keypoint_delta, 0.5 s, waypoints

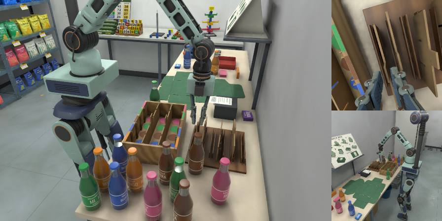R 128 513 785, 0 100 0, 97 0 -25, 18. Base. Camera 655, 0 52 86, 100 0 0

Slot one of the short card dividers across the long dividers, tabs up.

R500521500517500496482500505
